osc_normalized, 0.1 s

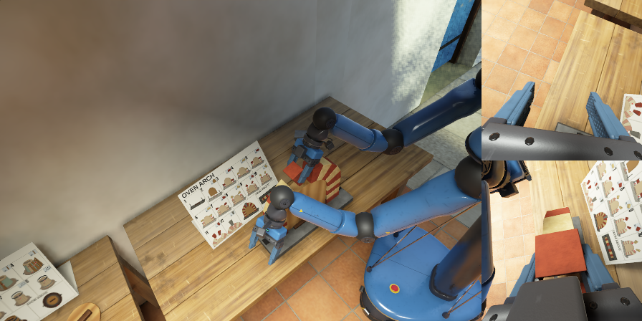R 565 269 342, 24 54 -81, 91 -41 -1, 59. L 562 547 236, 12 55 -83, 98 -21 0, 78. Base. Camera 266 864 1194, 45 -50 -74, -84 -52 -16

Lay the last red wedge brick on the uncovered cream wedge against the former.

[-0.004, 0.000, -0.009, 0.000, 0.000, 0.000, 0.10, 0.000, 0.000, 0.000, 0.000, 0.000, 0.000, -0.67, 0.000, 0.000, 0.000]
